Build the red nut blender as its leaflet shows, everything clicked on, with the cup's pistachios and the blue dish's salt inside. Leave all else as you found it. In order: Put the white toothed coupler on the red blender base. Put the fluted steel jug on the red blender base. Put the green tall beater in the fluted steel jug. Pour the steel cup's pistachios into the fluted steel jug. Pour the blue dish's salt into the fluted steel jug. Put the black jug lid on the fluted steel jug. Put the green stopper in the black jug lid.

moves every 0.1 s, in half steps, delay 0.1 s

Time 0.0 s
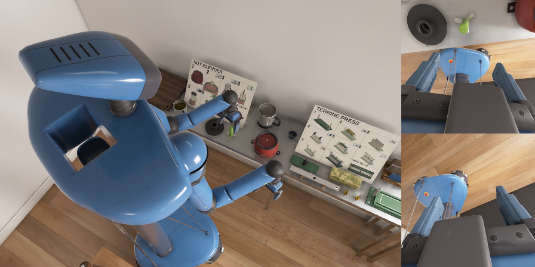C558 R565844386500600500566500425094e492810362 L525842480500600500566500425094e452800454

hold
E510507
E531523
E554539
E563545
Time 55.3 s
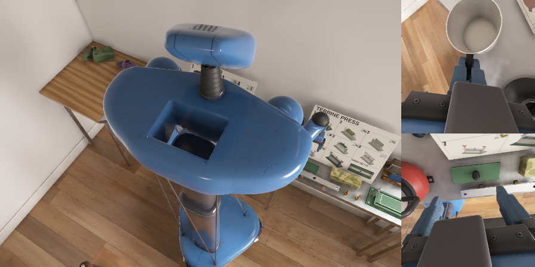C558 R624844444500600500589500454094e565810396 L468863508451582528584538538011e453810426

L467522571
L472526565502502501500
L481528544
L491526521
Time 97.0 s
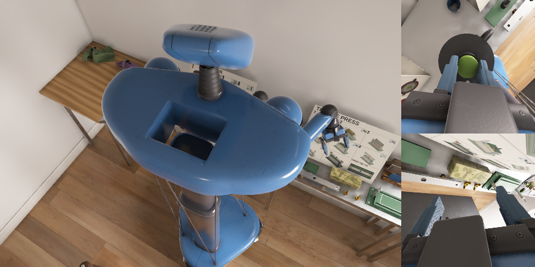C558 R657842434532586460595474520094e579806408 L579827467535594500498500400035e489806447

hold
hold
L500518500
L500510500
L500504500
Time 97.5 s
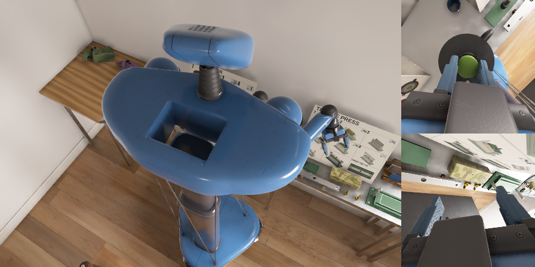C558 R657842435532586460595474520094e579806408 L579827467535594500498500400035e489806447

L500498500
L500496500
hold
hold
L500496500500500500540
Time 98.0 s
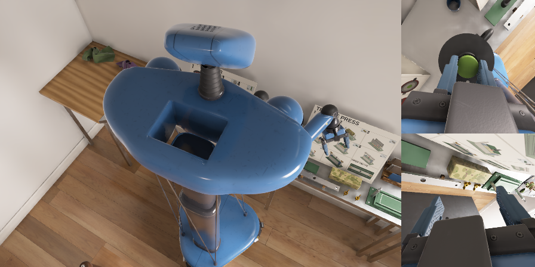C558 R658842435532586460595475520094e579806408 L579827467534594499498500400036e489806447

L500496500500500500540
L500496500499498498540
L500496500499498498540
L499500498500500500540
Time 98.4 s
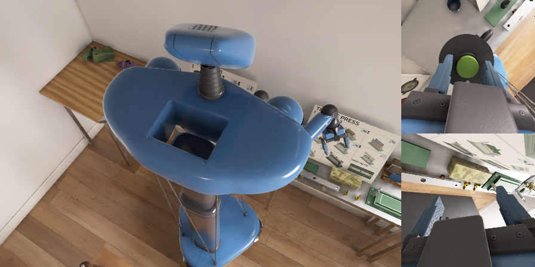C558 R658842435532586460595475520094e579806408 L579827467534594500499500400060e489806447

L499500498501500502527
hold
L500500500
hold
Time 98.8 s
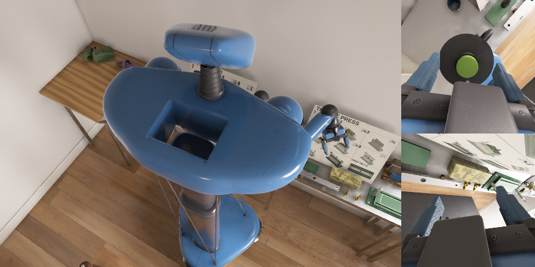C558 R658842435532586460595475520094e579806408 L579827467534594500499500400094e490806447

hold
L498490501499500498500
L498470499501500496500
L482452496504500491500
L459436494506500482500
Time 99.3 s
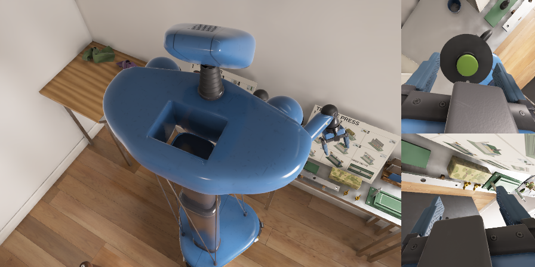C558 R658842435532586460595475520094e579806408 L578824467535594500499500400094e490805447

L438434492506500478500
L427440490506500476500
L431454491505500478500
L450468492504502484500
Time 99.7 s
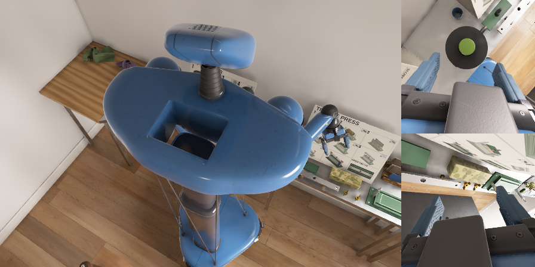C558 R658842435532586460595475520094e579806408 L566810466550587504499505400094e478809444

L472482495504502491500
L489496499501500498500
L500500500
hold
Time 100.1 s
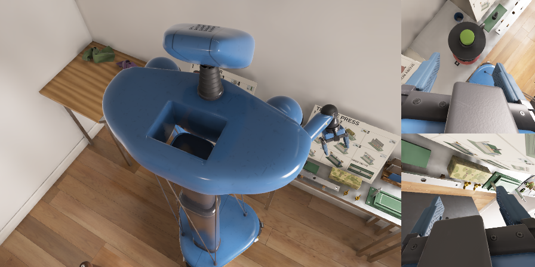C558 R657842435532586460595474520094e579806408 L559805465557582506499507400094e470810441

L500500500
hold
hold
hold
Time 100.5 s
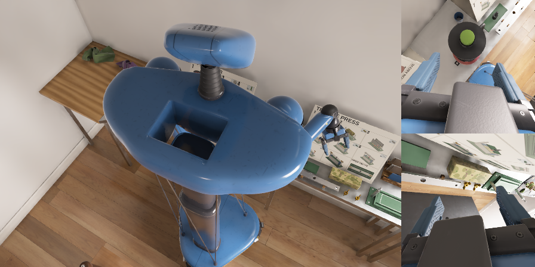C558 R658842435532586460595474520094e579806408 L559805465556582506499507400094e470810441

hold
hold
hold
hold
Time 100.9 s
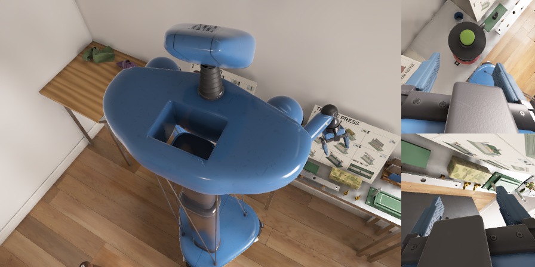C558 R658842435532586460595475520094e579806408 L559805465556582506499507400094e470810441

hold
hold
hold
hold
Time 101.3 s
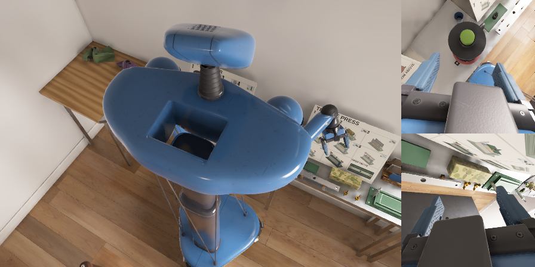C558 R658842435532586460595474520094e579806408 L559805465556582506499507400094e470810441

hold
hold
hold
hold
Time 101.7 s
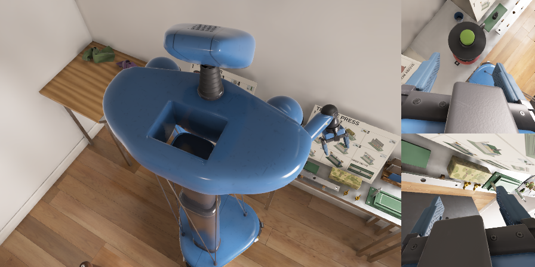C558 R658842435532586460595474520094e579806408 L559805465556582506499507400094e470810441

done
